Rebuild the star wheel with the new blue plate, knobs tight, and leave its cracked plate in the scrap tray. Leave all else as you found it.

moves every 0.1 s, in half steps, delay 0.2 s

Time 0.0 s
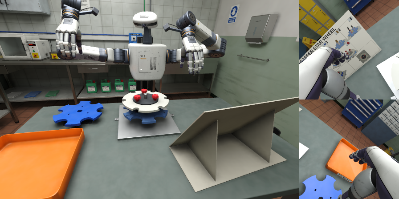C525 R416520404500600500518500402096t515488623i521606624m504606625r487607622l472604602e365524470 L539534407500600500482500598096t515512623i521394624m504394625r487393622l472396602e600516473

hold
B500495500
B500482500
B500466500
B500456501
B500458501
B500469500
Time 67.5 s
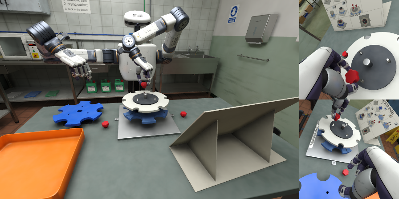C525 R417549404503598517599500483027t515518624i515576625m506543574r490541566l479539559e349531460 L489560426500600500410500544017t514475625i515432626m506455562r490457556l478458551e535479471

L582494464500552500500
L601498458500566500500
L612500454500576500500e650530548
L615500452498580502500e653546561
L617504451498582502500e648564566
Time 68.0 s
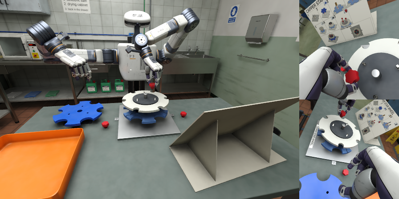C525 R417549404503598517599500483027t515518624i515576625m506543574r490541566l479539559e349531460 L506558419500600500434500575017t514475625i515432626m506455562r490457556l478458551e562482478

L615512450498580502500e635580564
L608528453500578500500e608586553
L600546456500576500500e586590541
L582566462500574500500e563588524
L562582471498572502500e548598507
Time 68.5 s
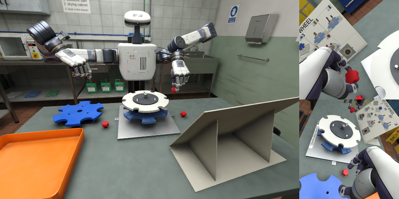C525 R417548405503598517599500483027t515518624i515576625m506543574r490541566l479539559e349531460 L534562407499600501498499600017t514475625i515432626m506455562r490457556l478458551e592501492

L544594480498570502500e535600496
L529600487498568502500
L516592493498554500500
L505582497498534500500
L500568500500516500500
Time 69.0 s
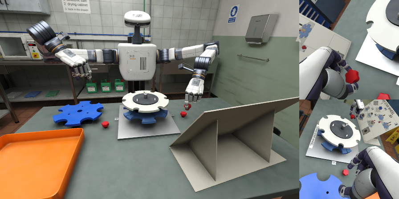C525 R417548404503598517599500483027t515518624i515576625m506543574r490541566l479539559e349531460 L547584401498600501555500584017t514475625i515432626m506455562r490457556l478458551e600524491

L498558502500506500500
L500542500
L500532502e497506493
L500518500
hold
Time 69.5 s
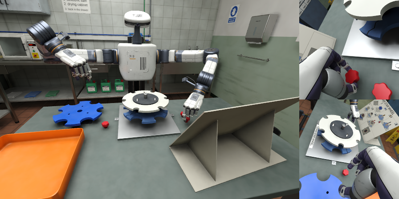C525 R417548404503598517599500483027t515518624i515576625m506543574r490541566l479539559e349531460 L548599401498600501564500577017t514475625i515432626m506455562r490457556l478458551e600531489

L500502500
hold
hold
L500500500t502486497i502513497
L500498500t501496499i501504499
Lt500501500i500499500
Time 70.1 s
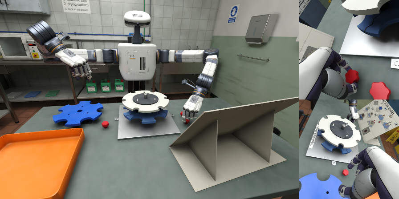C525 R417548405503598517599500483027t515518624i515576625m506543574r490541566l479539559e349531460 L547601401498600501564500577017t514475625i515432626m506455562r490457556l478458551e600530488

L500494500t500503500i500497500
L500478500t500505500i500495500m500500501
L500458500m500501505r500501502l500500503
L500434500502504500500t500502500i500498500m500502507r500502506l501502505
L498416500502508502500m500501507r500501504l501503504
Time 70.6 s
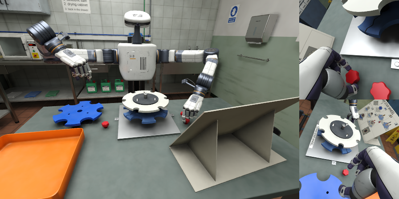C525 R417549404503598517599500483027t515518624i515576625m506543574r490541566l479539559e349531460 L547598401498600501564500577023t515479625i515427626m506455563r490457556l478458551e600529489

L490396500504512503500i500501500m500500506r500502506l501502504e495464503
L479384504505514505500r500501505l501501504e489460494
L454384508505516505500l500500503e482456486
L432400514505518505500m500500502r500500502e477460479
L407424519507518505500
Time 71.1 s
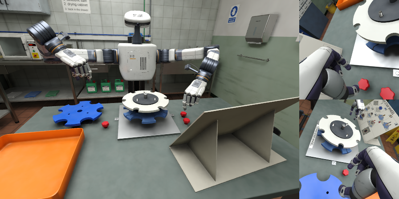C525 R417549405503598517599500483027t515518624i515576625m506543574r490541566l479539559e349531460 L545574402496600504570500571024t515480625i515426626m506457573r490460564l479461559e598521489

L390448524507516505500
L379474526507516505500l501500500
L377490526507516503500e457480455
L384500523506516503500e456482455
L394500521506514503500e457484459
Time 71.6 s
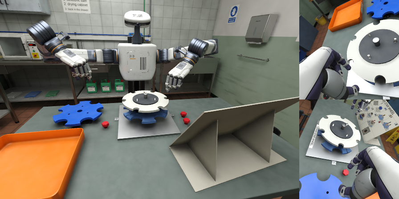C525 R417548405503598517599500483027t515518624i515576625m506543574r490541566l479539559e349531460 L519559407493599510580500560024t515480625i515426626m506457574r490460566l479461559e590514480

L411500520505512505500e462492464
L423502518503510505500e465494469
L445510512502506502500t500499500
L464518508
L483516503
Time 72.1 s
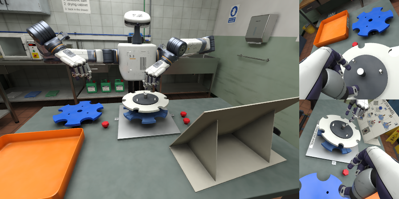C525 R417549404503598517599500483027t515518624i515576625m506543574r490541566l479539559e349531460 L495559413492599515586500551024t515480625i515426626m506457574r490460566l479461559e580511471

hold
hold
hold
hold
L500520500
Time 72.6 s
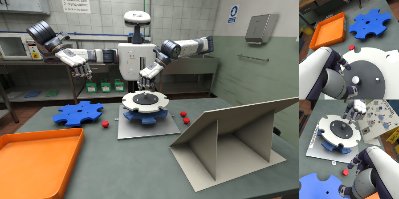C525 R417548405503598517599500483027t515518624i515576625m506543574r490541566l479539559e349531460 L492561413492598515586500551023t515480625i515426626m506457574r490460566l479461559e579512470

L502540500
L502550500
L502542498
L500524500
hold
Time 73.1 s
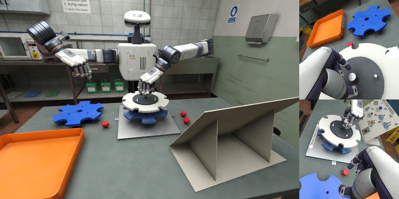C525 R417549404503598517599500483027t515518624i515576625m506543574r490541566l479539559e349531460 L492570413491598515586500551023t515480625i515426626m506457574r490460566l479461559e580516469

hold
hold
hold
Rt500488500i500512500 Lt500494500i500507500
Rt500476500i500523500
Rt500474499i500525499 Lt500494500i500507500
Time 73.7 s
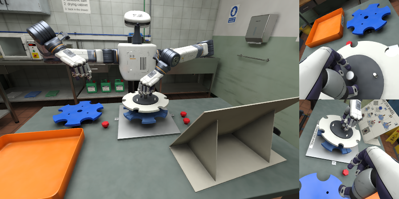C525 R417549404503598517599500483031t515515624i514579626m506543574r490541566l479539559e349531460 L492571413491598515586500551021t515478625i515428626m506457574r490460566l479461559e580517469

Ri501515498 Lt500495500i500508500
Lt500495500i501507500
Lt500495500i501508500
Lt500495500i500502499
L500500500t501496499i501507498
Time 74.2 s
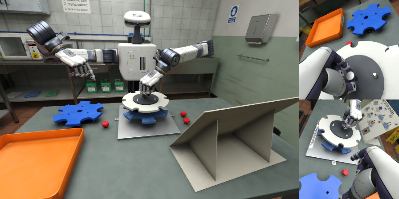C525 R417549404503598517599500483070t515489623i515603624m506544574r490541566l479539559e349531460 L492571413491598515586500551008t515470625i515437627m506457574r490460566l479461559e580517469

Lt501491497i502512496m500500497r500500498l500500498
Lt501486495i503517494r500500497
L500486500t501486495i503517494m500500497r500500497l501500497e499488504
L500466500m500500497r500500497e497478506
L511446506i502515495m500500497r500500497l501499498
L527434517t501486496m500500497r500500497l500500498
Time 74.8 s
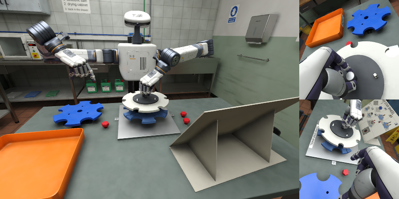C525 R417549404503598517599500483070t515489623i515604624m506544574r490541566l479539559e349531460 L492568413491598515586500551006t515469624i516440626m506456571r490460562l479461556e580515469

L557442533
L586468551t502486496m500500497r500499497l500500498e566500569
L606492565e579512588
L613500568m500500497r500499498l500499498e579524598
L615500570e572530603
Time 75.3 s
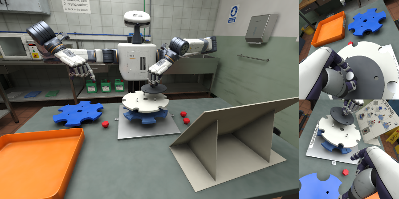C525 R417548404503598517599500483070t515489623i515604624m506544574r490541566l479539559e349531460 L508558423491599515586500551005t515469624i516441625m507456566r490459558l479460553e592513483

L613502568m500499497r500499499l500499499e564534606
R515502497500504500500 L611512568e553538606
R542510494502514500500 L608530565e544544604
R571516489504524499500 L599556559r500499499l500499499
R590520486507532497500 L583582548
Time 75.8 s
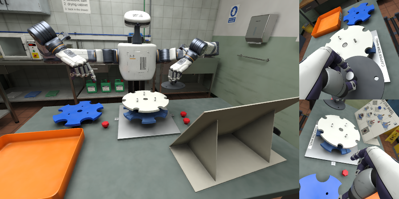C525 R420549404504598518598500479070t515489623i515604624m506544574r490541566l479539559e350531459 L536561440491599514586500551006t515469624i516441625m507455563r490458557l478459552e608522510

R605522483507538497500 L558600535
R611524482507540497500 L537606521
R613524483507540495500e542488459 L519598510
R613524483507542495500e544482461 L507590503
R605520483505540495500 L502574502
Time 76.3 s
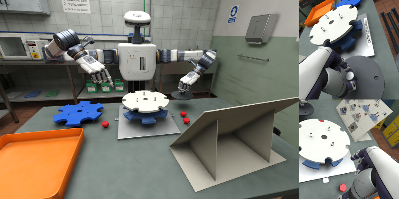C525 R447555400512597521586501450070t515489623i515604624m506544574r490541566l479539559e358530450 L550585448491598515586500551006t515469624i516441625m507455563r490457556l478458551e611533524

R598520486505536495500 L500562502
R579524488503530494500 L498546500e498502489
R561534491503526494500 L498534500
R536542494501520496500 L500518500
R514544499500510498500 L500508500
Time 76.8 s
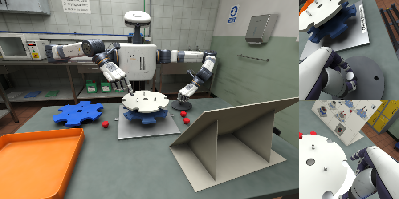C525 R470561396522595521568500427070t515489623i515604624m506544574r490541566l479539559e369528441 L550600448491598515586500551006t515469624i516441625m507455563r490457556l478458551e611535522

R502534500
R498518500
hold
hold
hold
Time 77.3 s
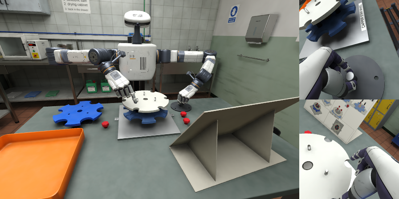C525 R472568396523595520565500424070t515489623i515604624m506544574r490541566l479539559e369530441 L550601448491598515586500551006t515469624i516441625m507455563r490457556l478458551e611536522

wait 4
L500498500t502488497i502511497
Lt501496499i501504499
L500496500t500501500i500499500
L500494500t500503500i499497500
L500478500t500504500i499496500
L500460500500498500500t500515499i499483499m500500502r500502503l500501501
L500440500502484500500t500525499i500471498m500501507r500502506l501502505
L498426500504468501500t500532500i500466500m500500506r500502506l501501504
